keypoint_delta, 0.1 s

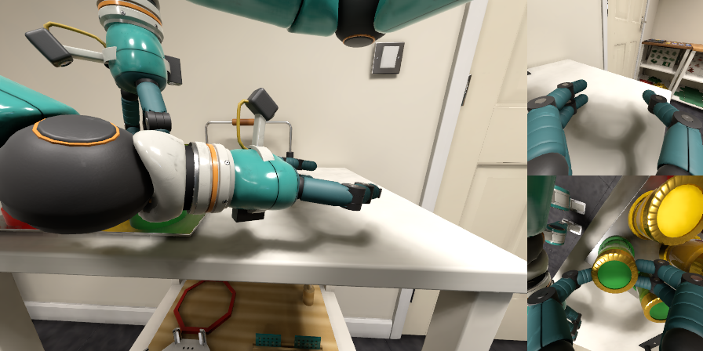R -148 40 235, 1 100 -2, -66 2 75, 48, tips 0 -34 135, 12 32 134, -12 30 133. L 90 64 224, 86 15 48, 49 1 -87, 78, tips 0 48 146, 12 -47 147, -12 -47 147. Base. Camera 927, 0 25 97, 100 0 0

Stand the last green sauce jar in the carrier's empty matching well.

R500501500497500503503499496t500499501i500501502m500501502 L500500500498500504502500496t500500500i500500500m500499500 B500500500
